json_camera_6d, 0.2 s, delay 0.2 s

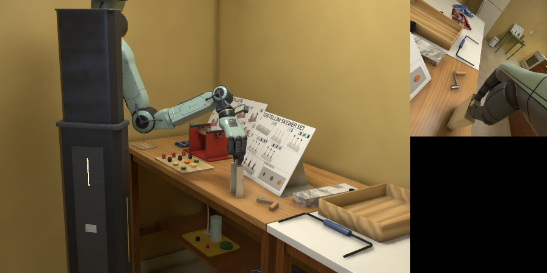R 126 87 1948, 0 97 23, 30 22 -93, 4, tips 20 40 149, 22 73 150, 8 53 90, -13 48 80. Base. Camera 1523, 1 -97 -23
{"arm": {"position": [0.126, 0.087, 1.948], "rotation": [0.955, -0.071, 0.287, 0.296, 0.218, -0.930], "gripper": 0.004, "thumb": [0.020, 0.040, 0.149], "index": [0.022, 0.073, 0.150], "middle": [0.008, 0.053, 0.090], "ring": [-0.013, 0.048, 0.080]}, "base": [0.000, 0.000, 0.000]}

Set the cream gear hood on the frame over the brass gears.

{"arm": {"position": [0.126, 0.087, 1.948], "rotation": [0.955, -0.071, 0.287, 0.296, 0.218, -0.930], "gripper": 0.000, "thumb": [0.020, 0.050, 0.146], "index": [0.022, 0.063, 0.148], "middle": [0.008, 0.053, 0.088], "ring": [-0.013, 0.049, 0.078]}, "base": [0.000, 0.000, 0.000]}
